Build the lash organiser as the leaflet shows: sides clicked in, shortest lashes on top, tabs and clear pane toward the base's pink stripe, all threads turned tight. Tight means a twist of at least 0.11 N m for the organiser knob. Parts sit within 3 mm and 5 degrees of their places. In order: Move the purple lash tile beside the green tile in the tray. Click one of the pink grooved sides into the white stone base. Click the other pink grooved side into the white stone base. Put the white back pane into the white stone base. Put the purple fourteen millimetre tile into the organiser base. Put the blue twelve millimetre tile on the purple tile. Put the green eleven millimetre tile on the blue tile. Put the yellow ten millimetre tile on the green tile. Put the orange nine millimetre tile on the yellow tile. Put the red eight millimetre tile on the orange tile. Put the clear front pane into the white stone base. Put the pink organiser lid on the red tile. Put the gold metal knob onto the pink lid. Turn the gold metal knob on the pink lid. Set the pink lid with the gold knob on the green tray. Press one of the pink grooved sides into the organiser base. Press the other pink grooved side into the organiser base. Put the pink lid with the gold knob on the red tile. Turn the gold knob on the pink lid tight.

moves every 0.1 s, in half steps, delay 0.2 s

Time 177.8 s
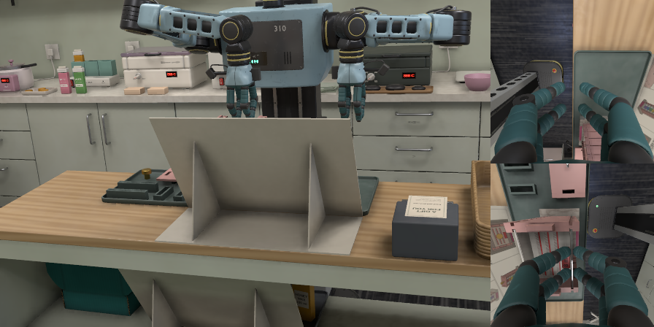C518 R489601649501600500532500595022t519481631i519519631m481519631r481481631e423537687 L558604641500600500469500405020t519518631i519482631m481483631r481517631e628558669

R445464502t500482498i500520499m500521499r500480499
R422466501t500499501m500509500r500496501
R404478502i500503500m500503500r500502502e443498548
R390496507501498502500e437504557
R393526515
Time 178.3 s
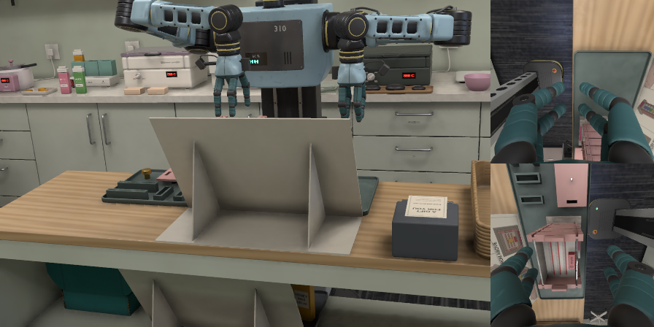C518 R479594648501600500532500595104t518439630i519559631m481559631r481439630e415535694 L558604640500600500469500405020t519518631i519482631m481483631r481517631e628558669

R407562525
R426590531
R440606533
R448610534500498503500
R451608535
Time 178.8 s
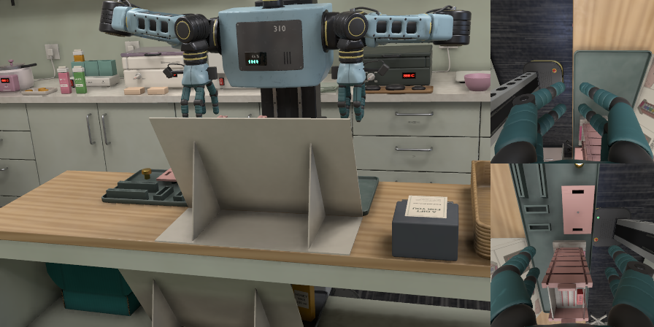C518 R459604652501600500531500595103t518440631i519560631m481560631r481440631e403542705 L558604640500600500469500405020t519518631i519482631m481483631r481517631e628558669

R457600533
R462590529
R469574525e487526516
R474558519
R482538513
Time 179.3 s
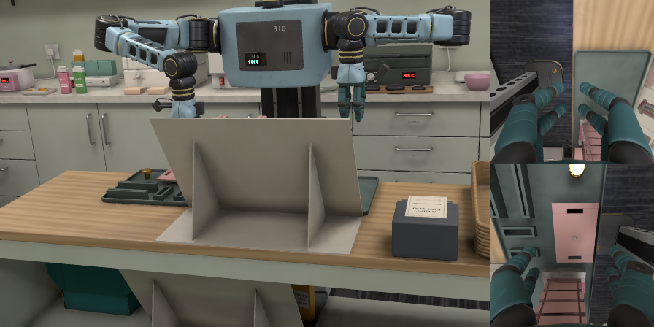C518 R449628659500600500530500595103t518440631i519560631m481560631r481440631e397552711 L558604640500600500469500405020t519518631i519482631m481483631r481517631e628558669

R491520509
hold
hold
hold
hold
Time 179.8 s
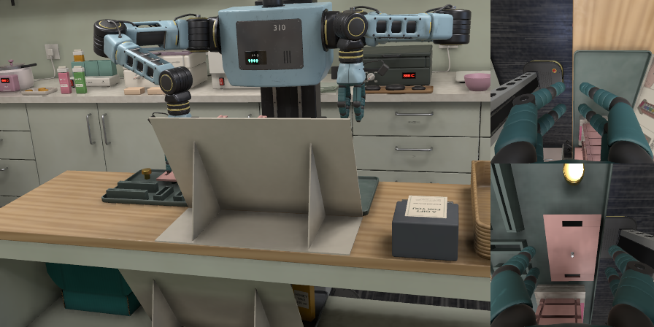C518 R447633660500600500530500595103t518440631i519560631m481560631r481440631e396553712 L558604640500600500469500405020t519518631i519482631m481483631r481517631e628558669

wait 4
R501500502
hold
hold
R501498502
hold
hold
R500510500
R499522498
R499534498
R499536498500502500500
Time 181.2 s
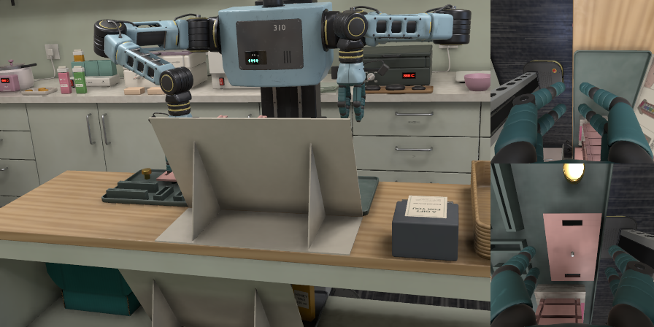C518 R447635660500600500530500595103t518440631i519560631m481560631r481440631e397554711 L558604640500600500469500405020t519518631i519482631m481483631r481517631e628558669

R500528500
R499520498
R497510495
R495504489
R494500482
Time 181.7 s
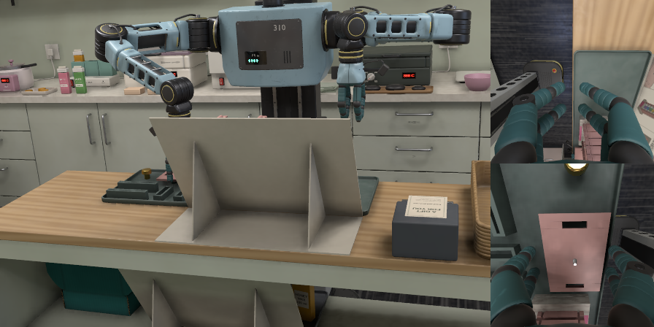C518 R446641659500600500531500595103t518440631i519560631m481560631r481440631e397556710 L558604640500600500469500405020t519518631i519482631m481483631r481517631e628558669

R492498479
R494500485
R497504492
R501508502
R502510506
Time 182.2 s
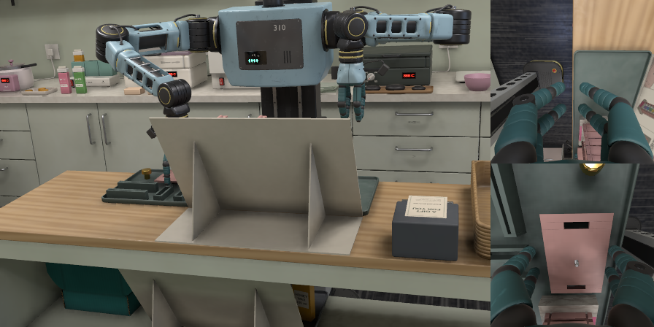C518 R445641655500600500531500595103t518440631i519560631m481560631r481440631e398556708 L558604640500600500469500405020t519518631i519482631m481483631r481517631e628558669

hold
hold
Rm500499500
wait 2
Rt500506500i500495500m500501500r500505500
Rm500501500
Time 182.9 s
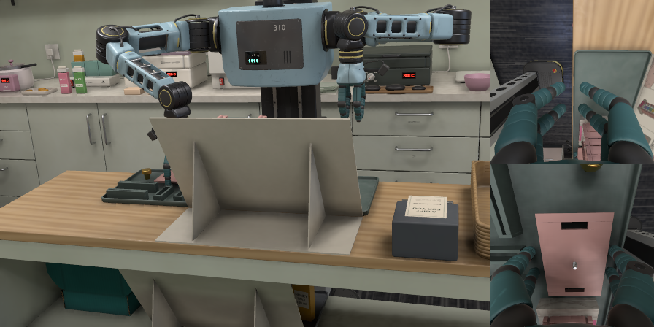C518 R446642656500600500531500595104t518440631i519560631m481560631r481440631e398557708 L558604640500600500469500405020t519518631i519482631m481483631r481517631e628558669

Ri500499500
Rt500505500i500501500r500504499
Rt500505500m500499500r500504500
Rt500506500r500505500
Rt500505500r500505500
Rt500506500r500505500
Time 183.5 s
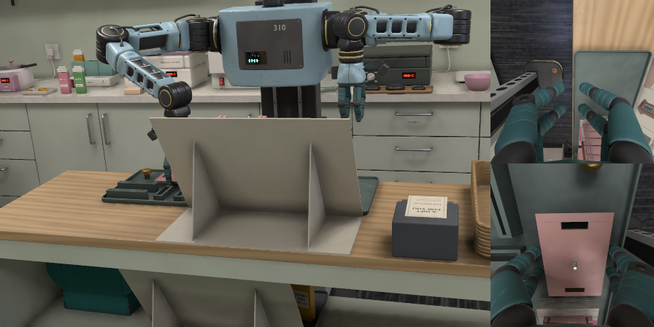C518 R446642656500600500531500595094t518450631i519560631m481561631r481448631e398557708 L558604640500600500469500405020t519518631i519482631m481483631r481517631e628558669

Rt500506500r500505500
Rt500501500r500505500
Rt500499500r500505500
Rr500505500
Rt500508500i500488502m500489502r500510500
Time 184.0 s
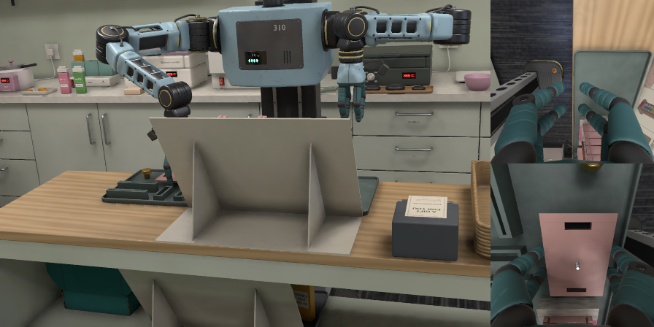C518 R446642656500600500531500595091t518454631i519561630m481561631r481454631e398557708 L558604640500600500469500405020t519518631i519482631m481483631r481517631e628558669

Rt500522498i500466502m500466502r500530496
Rt500534494i500445496m500446497r500548487
Rt500536491i500440492m500441493r500553482
R500488503t500536492
R501466502
R504438502
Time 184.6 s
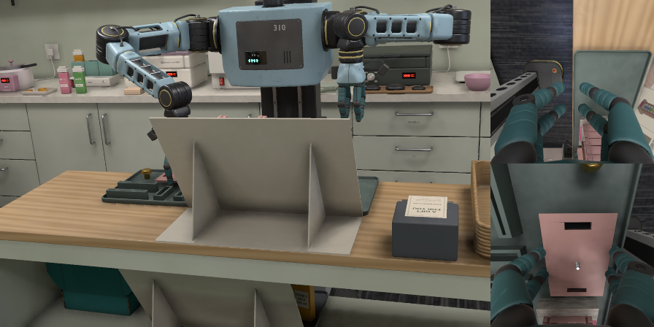C518 R446642656500600500531500595085t518457630i519558631m481558631r481457631e398557708 L558604640500600500469500405020t519518631i519482631m481483631r481517631e628558669

R508412501e499462508
R513392501e498456511
R516378501e501448512
R517370500
R518364502
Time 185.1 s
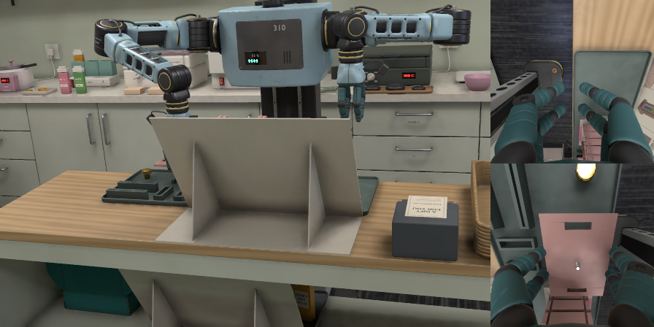C518 R447626655500600500531501595085t518457630i519558631m481558631r481457631e397549711 L558604640500600500469500405020t519518631i519482631m481483631r481517631e628558669

R526366499
R537372493
R560390484
R586420473e556450441
R608454462
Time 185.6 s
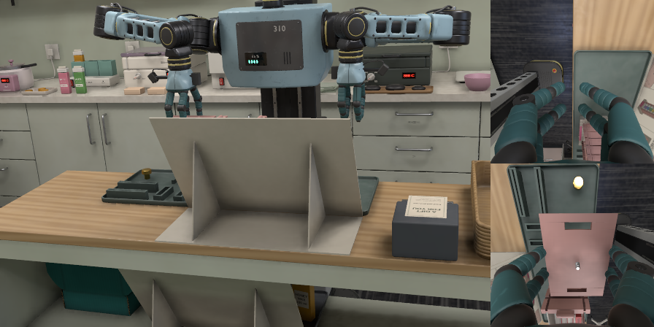C518 R452598655500600500531501595085t518457630i519558631m481558631r481457631e401539709 L558604640500600500469500405020t519518631i519482631m481483631r481517631e628558669

R621486456499500498500
R618508455
R607518458
R585522461
R562522466
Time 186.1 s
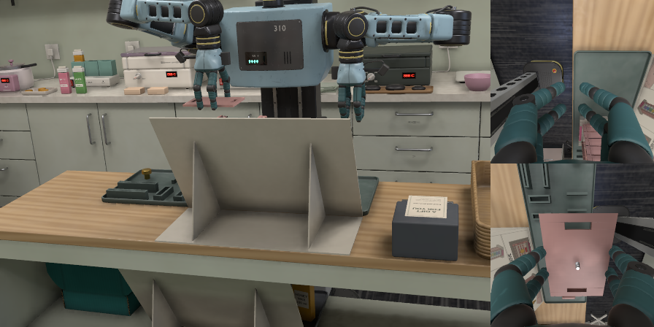C518 R478592645500600500531500595085t518457630i519558631m481558631r481457631e418534692 L558604640500600500469500405020t519518631i519482631m481483631r481517631e628558669

R537520473
hold
hold
hold
hold
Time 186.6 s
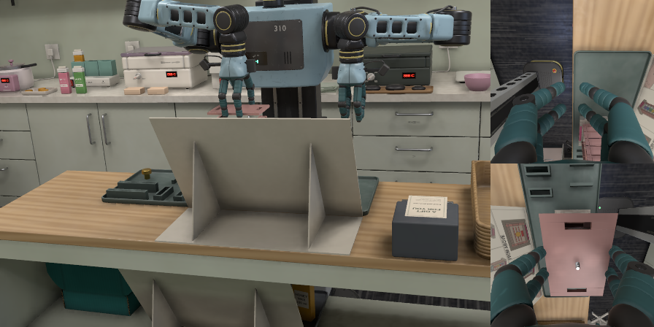C518 R486595639500600500531500595085t518457630i519558631m481558631r481457631e426535686 L558604640500600500469500405020t519518631i519482631m481483631r481517631e628558669

hold
hold
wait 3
R498498504
hold
hold
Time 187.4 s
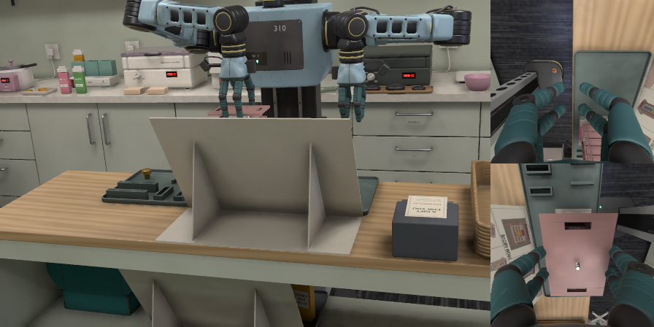C518 R486595639500600500531500595085t518457630i519558631m481558631r481457631e426535686 L558604640500600500469500405020t519518631i519482631m481483631r481517631e628558669

R497506500
R497512495
R498514497
R497512500
R497510502
R498510504
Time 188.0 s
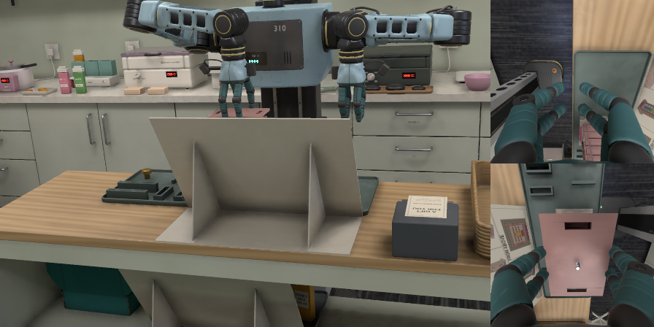C518 R486598638500600500531500595085t518457630i519558631m481558631r481457631e426536686 L558604640500600500469500405020t519518631i519482631m481483631r481517631e628558669

R498510504
R500510503
R500510503
R500508503
hold
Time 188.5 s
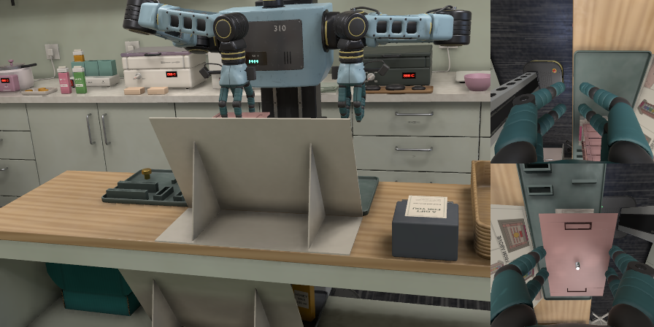C518 R486600638500600500531500595085t518457630i519558631m481558631r481457631e426537685 L558604640500600500469500405020t519518631i519482631m481483631r481517631e628558669

hold
Rt500527496i500455498m500456499r500541490
Rt500509499i500485502m500485502r500515499
Rt500499500i500501500m500501500r500499500
Rt500497500i500503500m500503500r500497500
Rt500495500i500505500m500505500r500495500
Rt500478500i500507501m500506501r500479500
Rt500481500i500505500m500505500r500478499
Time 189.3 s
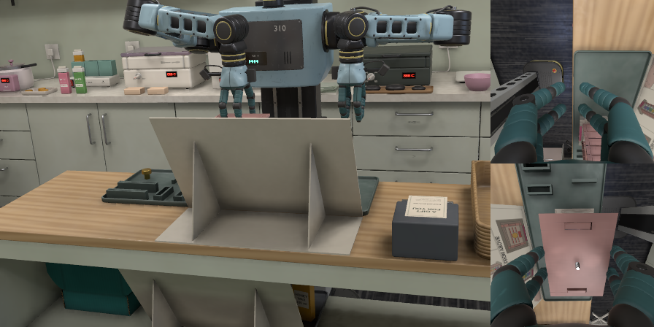C518 R486601638500600500531500595092t518453630i519562630m481562631r481453631e426538685 L558604640500600500469500405020t519518631i519482631m481483631r481517631e628558669

Rt500485500i500502500m500502500r500484499
Rt500496500r500495499
hold
Rt500501500i500499500
hold
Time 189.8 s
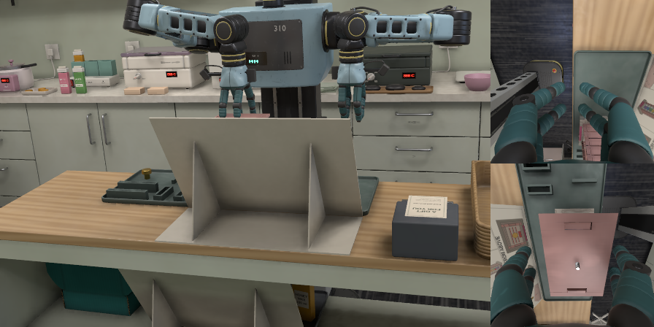C518 R486601638500600500531500595112t518435631i519565631m481566631r481435631e425538685 L558604640500600500469500405020t519518631i519482631m481483631r481517631e628558669

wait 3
R498498504
R498486504
R500470503
R498458501
R500456503
R498468504
R498482504
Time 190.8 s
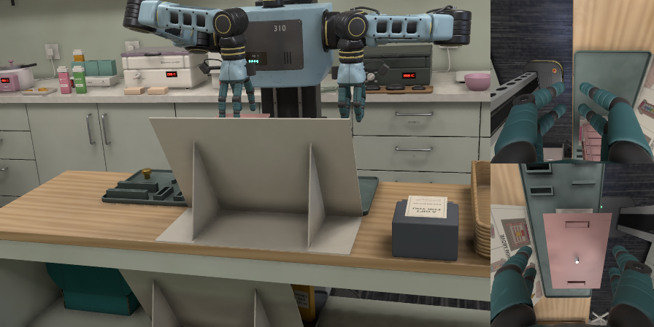C518 R486595638500600499531500595112t518435631i519565631m481566631r481435631e426535686 L558604640500600500469500405020t519518631i519482631m481483631r481517631e628558669

hold
R498498501
hold
R496500505500498500500t500506500i500493500m500494500r500507500
R480500514500494500500t500513500i500487500m500488500r500513500
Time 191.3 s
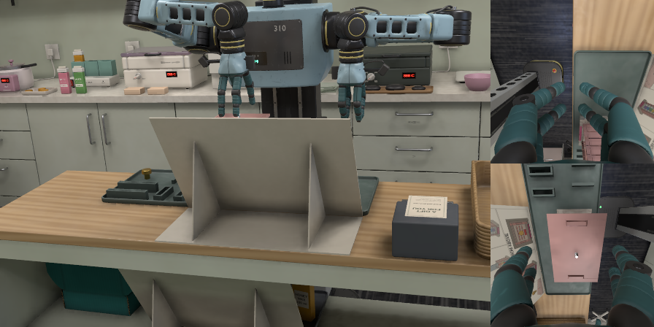C518 R486593638500600500531500595112t518435631i519565631m481566631r481435631e426535686 L558604640500600500469500405020t519518631i519482631m481483631r481517631e628558669

R459498525500488500500t500512500i500487500m500488500
R432498539500482500500t500512500i500488500m500489500r500512500
R413498550500476500500t500512500i500488500m500489500r500512500
R395502560501470502500t500512500i500488500m500489500r500512500e415506573
R384508565501468502500t500512500i500488500m500489500r500512500
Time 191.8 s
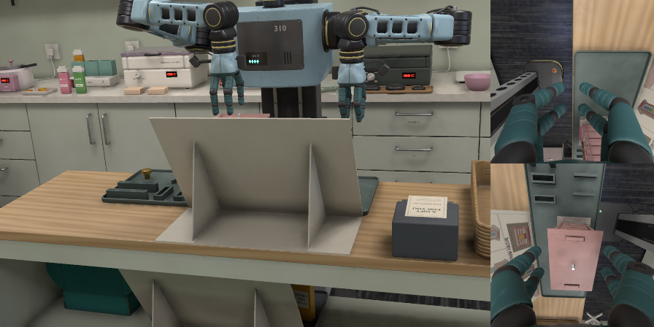C518 R476593643501600499522501598081t518452631i519549631m481551631r481451631e417535693 L558604640500600500469500405020t519518631i519482631m481483631r481517631e628558669

R380522566501464502500t500512500i500488500m500489500r500512500
R379536564503464500500t500512500i500488500m500489500r500512500
R383554559503462500500t500512500i500488500m500489500r500512500
R388566553503462500500t500512500i500488500m500488500r500512500
R396580547501464502500t500505500i500489500m500488500r500511500
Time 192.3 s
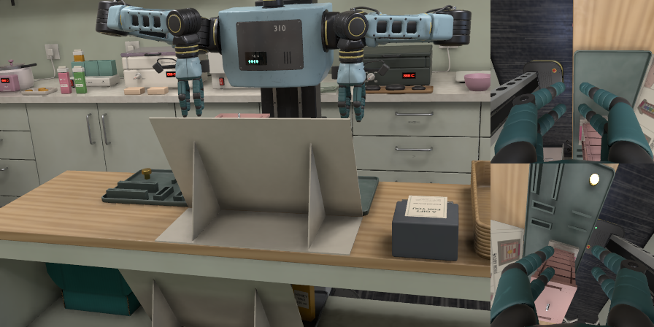C518 R451598657501600499496501600046t518470631i519532631m481535631r481468631e398542713 L558604640500600500469500405020t519518631i519482631m481483631r481517631e628558669

R403590542502464503500t500505500i500495500m500489500r500505500
R407596539501466504500i500496500m500494500r500505500
R412598536500466503500i500497499m500497499r500503499e482540564
R420590532500470503500t500507498i500488497m500490497r500512497e487528558
R429578528501474502500t500501500i500499500m500498500r500501500
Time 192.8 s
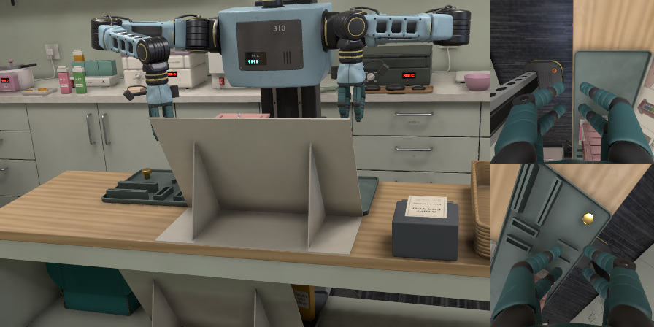C518 R428620666501600500468500595027t518479631i519522631m481523631r481478631e391553730 L558604640500600500469500405020t519518631i519482631m481483631r481517631e628558669

R443560523500478500500t500499500
R458546517500484500500
R475526510498490501500
R489512505m500501500
R498502504
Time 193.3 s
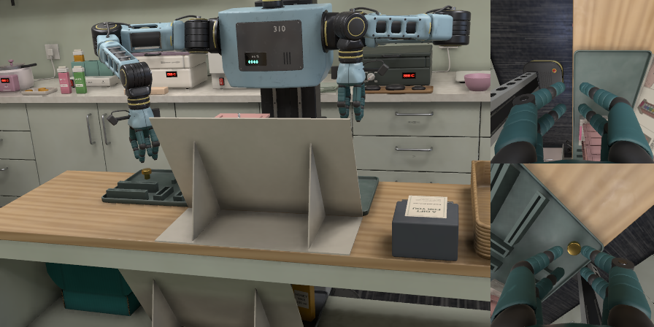C518 R418631670501600500456500590026t518479631i519521631m481520631r481479631e389557738 L558604640500600500469500405020t519518631i519482631m481483631r481517631e628558669

hold
hold
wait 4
R503498500
R504498499
hold
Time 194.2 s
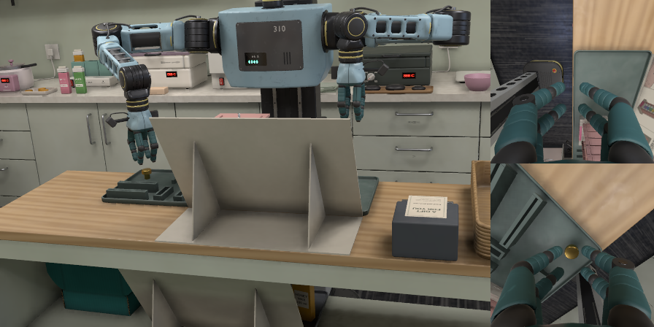C518 R418631670500600500455500589026t518479631i519521631m481521631r481479631e389557738 L558604640500600500469500405020t519518631i519482631m481483631r481517631e628558669

hold
hold
R501514502
R503530500
R503540500
R501540502
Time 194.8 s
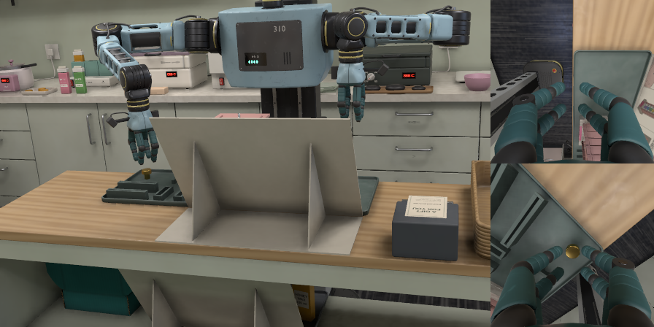C518 R419632670500600500455500589026t518479631i519521631m481521631r481479631e389557737 L558604640500600500469500405020t519518631i519482631m481483631r481517631e628558669

R500538503
R501534504
R502522503
R501510502
hold
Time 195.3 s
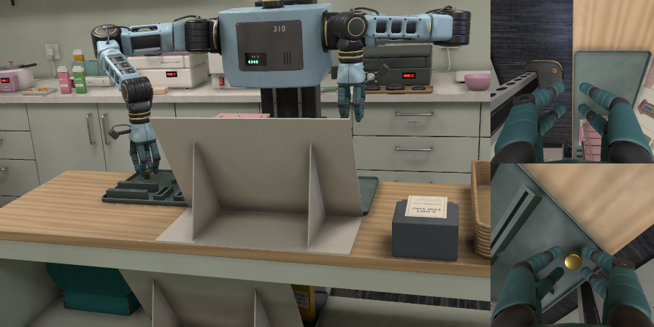C518 R419641670500600500455500589026t518479631i519521631m481521631r481479631e390559735 L558604640500600500469500405020t519518631i519482631m481483631r481517631e628558669

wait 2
Rt500504500i500495500m500495500r500505500
hold
Rt500504500i500495500m500495500r500505500
Rt500504500i500495500m500495500r500505500
Rt500504500i500495500m500495500r500505500
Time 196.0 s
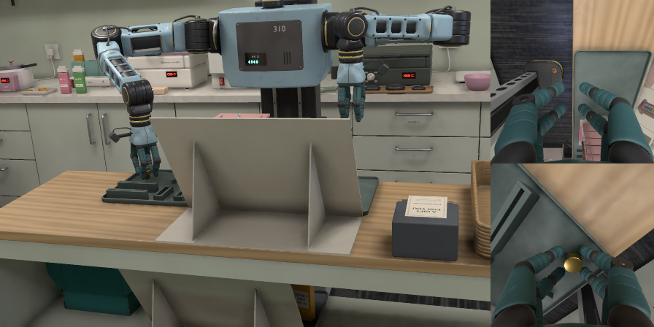C518 R419641670500600500455500589019t518482631i519517631m481517631r481483631e390559735 L558604640500600500469500405020t519518631i519482631m481483631r481517631e628558669

Rt500504500i500495500m500495500r500505500
Rt500504500i500495500m500495500r500505500
Rt500504500i500495500m500495500r500505500
Rt500504500i500495500m500495500r500505500
Rt500505500i500499500m500495500r500505500
